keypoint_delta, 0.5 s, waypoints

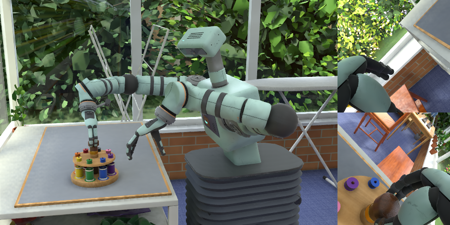R -277 483 1411, 1 100 0, 19 0 -98, 35, tips 12 15 105, 21 63 106, 5 63 106. L -65 422 1127, 0 100 0, 97 0 23, 81, tips 13 10 103, 18 -89 104, 3 -90 105. Base. Camera 634, 0 25 97, 100 0 0

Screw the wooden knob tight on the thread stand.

R500501503512500483489500518t503529491i498485496m500486495 L500500501501499499501499499 B500500500
